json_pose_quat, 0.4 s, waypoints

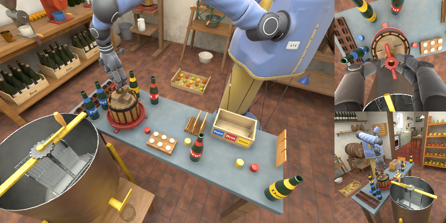R 217 -1072 291, 0 3 -100, 80 60 2, 22, tips 0 -22 176, 15 21 177, -15 22 177. Base. Camera 919 -941 824, -65 12 -75, 18 98 1
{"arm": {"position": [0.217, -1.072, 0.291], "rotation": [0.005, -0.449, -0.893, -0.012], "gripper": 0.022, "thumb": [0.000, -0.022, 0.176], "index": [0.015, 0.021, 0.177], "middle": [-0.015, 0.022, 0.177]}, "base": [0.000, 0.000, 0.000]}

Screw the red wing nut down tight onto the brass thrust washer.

{"arm": {"position": [0.217, -1.072, 0.283], "rotation": [0.008, -0.450, -0.893, -0.019], "gripper": 0.007, "thumb": [0.000, -0.010, 0.171], "index": [0.015, 0.012, 0.174], "middle": [-0.015, 0.012, 0.174]}}
